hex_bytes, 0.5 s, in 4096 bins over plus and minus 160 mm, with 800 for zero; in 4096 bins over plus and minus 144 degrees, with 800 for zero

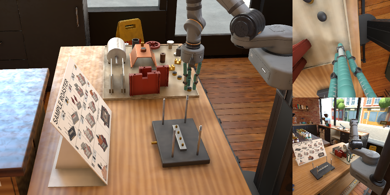R 217 843 1411, 1 100 -1, 81 -1 58, 29. Base. Camera 877, 1 54 84, 100 -2 0

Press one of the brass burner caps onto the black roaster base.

7FF804842800800800C50800800800
